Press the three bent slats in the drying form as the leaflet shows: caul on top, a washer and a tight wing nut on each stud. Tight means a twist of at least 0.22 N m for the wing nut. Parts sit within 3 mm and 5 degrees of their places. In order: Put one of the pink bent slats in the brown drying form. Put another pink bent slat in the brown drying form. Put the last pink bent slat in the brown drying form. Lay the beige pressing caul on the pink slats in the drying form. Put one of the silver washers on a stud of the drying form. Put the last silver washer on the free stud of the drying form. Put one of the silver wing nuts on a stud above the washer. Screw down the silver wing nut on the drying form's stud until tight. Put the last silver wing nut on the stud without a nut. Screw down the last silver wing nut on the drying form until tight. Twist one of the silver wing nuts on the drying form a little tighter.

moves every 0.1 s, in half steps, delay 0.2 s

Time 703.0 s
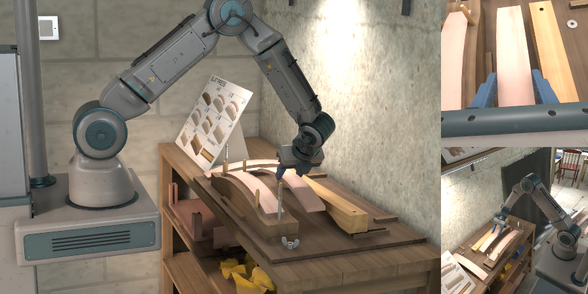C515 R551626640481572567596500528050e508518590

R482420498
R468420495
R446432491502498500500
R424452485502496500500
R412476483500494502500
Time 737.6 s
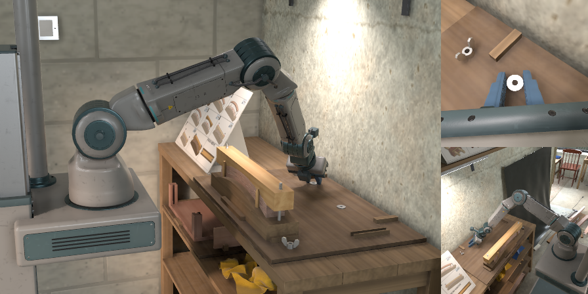C515 R577647688533567566589500455024e524547596

R502462500
R500438500
R500424500
R498420500
R496418500
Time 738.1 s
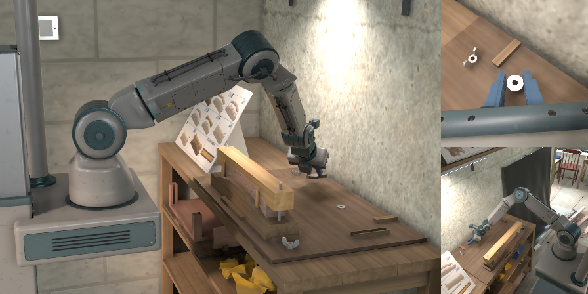C515 R577639688533567566589500455024e523543594

R488416498500498500500
R476416498
R456422495500494500500
R434432495500492500500
R414450491500490500500
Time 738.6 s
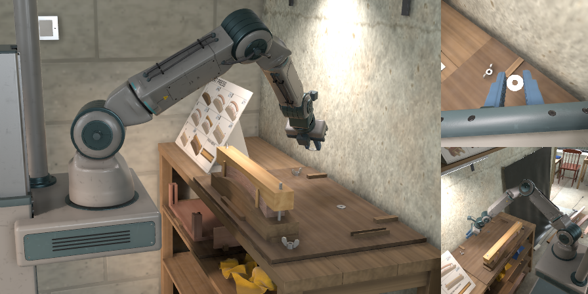C515 R574618687533567566590499456024e518531587

R400468492500488500500
R388486490500486500500
R384496490500486502500
R382500490500486502500
R384502490500488500500e446454511
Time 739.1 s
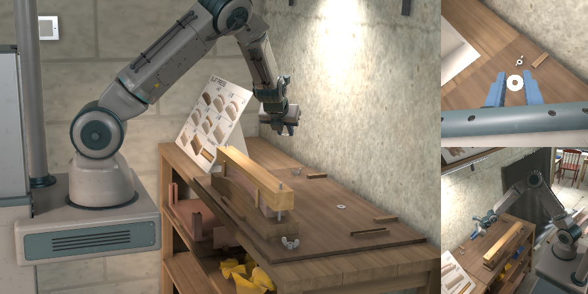C515 R550609685527567569594499465024e506515583

R388502490500488500500e446458513
R392502490500488500500
R400504492500488500500
R412506491500490500500
R434510495498492502500
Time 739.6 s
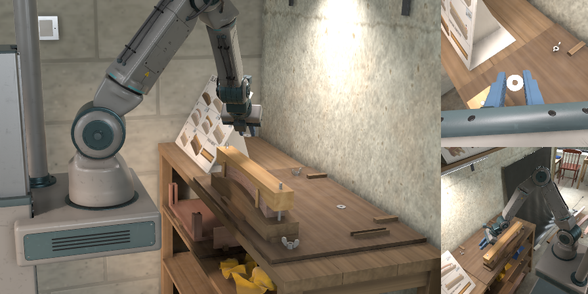C515 R522609682519567572597499475024e492503586

R458512497498494502500
R480510498
hold
hold
hold
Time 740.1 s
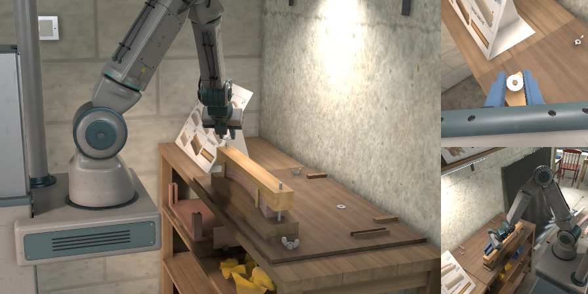C515 R510611681515568572598499480024e486500590

hold
R500506498500502496500
R500510496498506494500
R498510496e475494532
R500508498e482496522
R502510498
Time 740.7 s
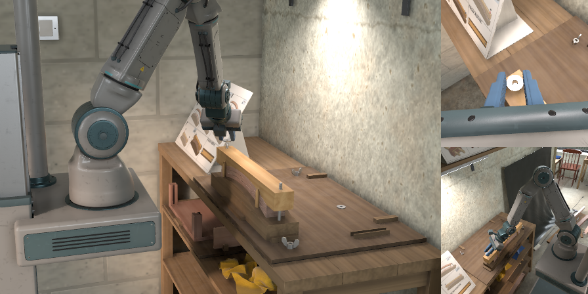C515 R510613680518568571597497478024e484500592

R502512500
R500512500
R498512500
R500512500e496504518
R500512500
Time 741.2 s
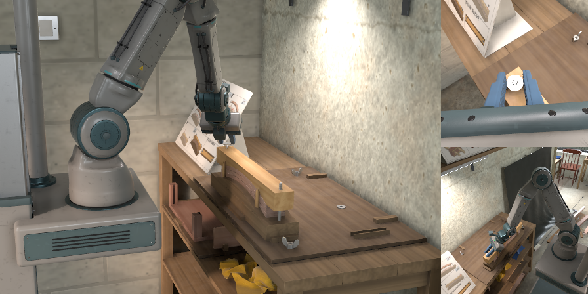C515 R510615680519568571597497477024e483500596

R500510500
R500506498500500500515
R500504500500500500511
hold
hold
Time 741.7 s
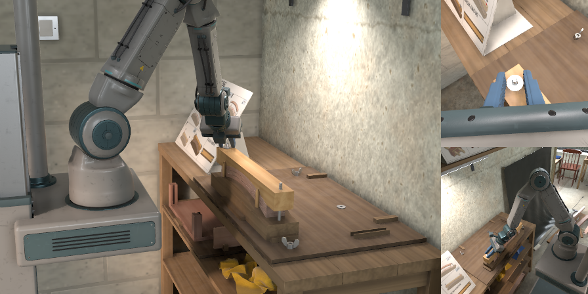C515 R510618680519568571597497477038e483501599

hold
R500502498
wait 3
R504482498
R514466492498504500500
R546464475500512500500
R577478459500520500500
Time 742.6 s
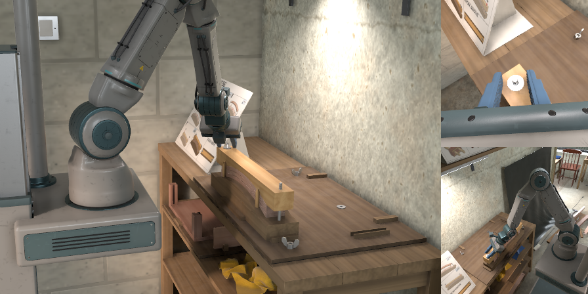C515 R510617680519568571597497477035e482500599

R603490446500526500500
R611496440500528502500
R611500438500530502500
R613500438500530502504
R611500438500530500500
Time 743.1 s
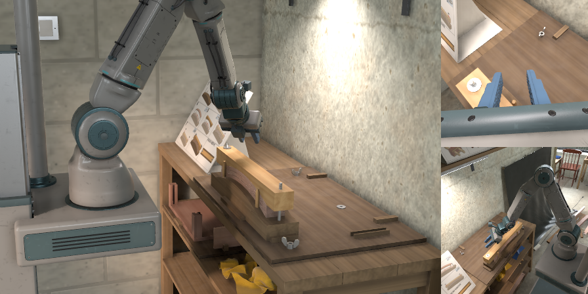C515 R529612670530568567592497461035e483499591

R611500438500530500497
R611500438500530500500e534518477
R609502438500530502500e536520477
R607506438500528502500
R603516440500526500500
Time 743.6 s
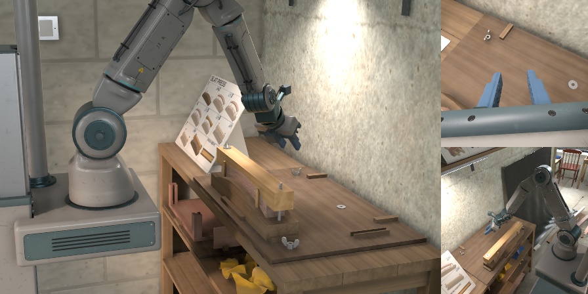C515 R557612655545569557579498439036e491502586

R595532446500526500500e538532519
R583548453502524500500e540540531
R565564465500518500500e543546541
R548576473500512500500e541552547
R528582486500508498500e539554549
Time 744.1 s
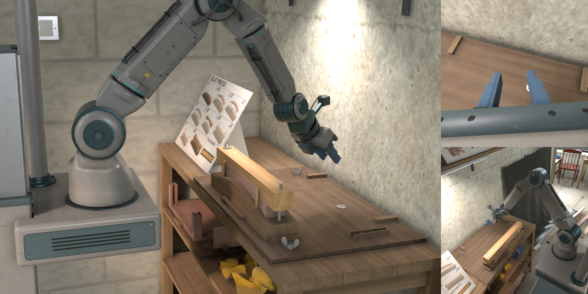C515 R582618641556569546563500423036e501510586

R514582494e537554541
R506566498e529544532
R500548498500500500500
R498526500
hold
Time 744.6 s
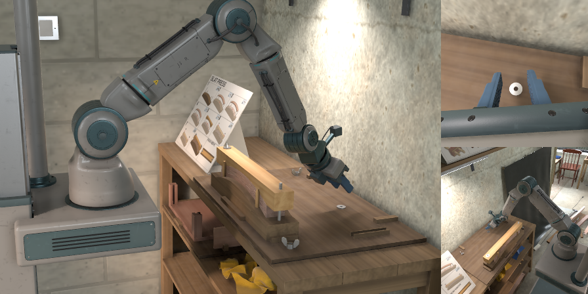C515 R589637637559569542558500419036e510523595

hold
hold
hold
R500516500
R500534502
R500540502
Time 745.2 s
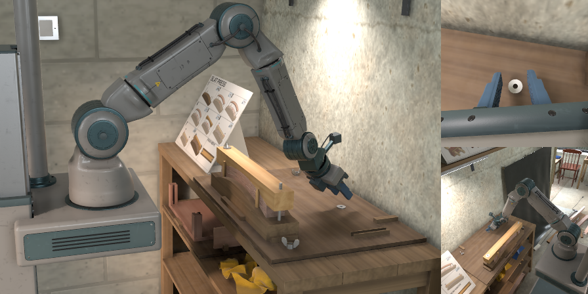C515 R589640637559569542558500419036e512525596

R502532502
R500518500
hold
hold
R500500498500500500479
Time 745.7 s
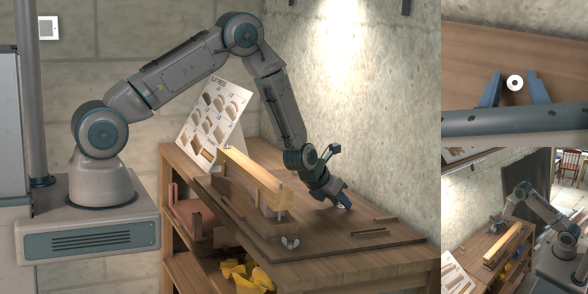C515 R589647638559569542558500419036e515530599

hold
hold
hold
R500498500
R500482500
R500460500500502500490
